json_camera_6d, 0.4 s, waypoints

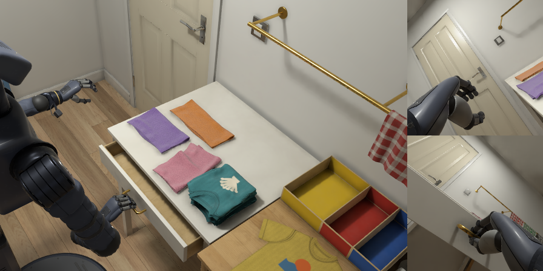R -291 262 1695, 67 -4 74, 39 -83 -39, 0, tips 16 44 123, 24 52 124, 4 48 124, -12 53 121, -27 57 109. L -487 -175 1862, 57 16 80, -52 83 20, 38, tips 15 -20 124, 21 -73 125, 4 -74 125, -13 -74 122, -28 -75 109. Base. Camera 2095, 6 -72 -69
{"right": {"position": [-0.291, 0.262, 1.695], "rotation": [-0.636, -0.550, 0.542, 0.386, -0.834, -0.394], "gripper": 0.000, "thumb": [0.016, 0.044, 0.123], "index": [0.024, 0.052, 0.124], "middle": [0.004, 0.048, 0.124], "ring": [-0.012, 0.053, 0.121], "little": [-0.027, 0.057, 0.109]}, "left": {"position": [-0.487, -0.175, 1.862], "rotation": [0.636, 0.530, -0.562, -0.516, 0.833, 0.201], "gripper": 0.038, "thumb": [0.015, -0.020, 0.124], "index": [0.021, -0.073, 0.125], "middle": [0.004, -0.074, 0.125], "ring": [-0.013, -0.074, 0.122], "little": [-0.028, -0.075, 0.109]}, "base": [0.000, 0.000, 0.000]}

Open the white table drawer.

{"right": {"position": [-0.372, 0.303, 1.644], "rotation": [-0.636, -0.557, 0.534, 0.389, -0.829, -0.401], "gripper": 0.000, "thumb": [0.020, 0.078, 0.104], "index": [0.019, 0.035, 0.116], "middle": [0.005, 0.041, 0.120], "ring": [-0.012, 0.051, 0.120], "little": [-0.027, 0.054, 0.109]}, "left": {"position": [-0.487, -0.175, 1.861], "rotation": [0.636, 0.530, -0.562, -0.516, 0.833, 0.202], "gripper": 0.038, "thumb": [0.015, -0.020, 0.124], "index": [0.021, -0.073, 0.125], "middle": [0.004, -0.074, 0.125], "ring": [-0.013, -0.074, 0.122], "little": [-0.027, -0.076, 0.110]}, "base": [0.000, 0.000, 0.000]}
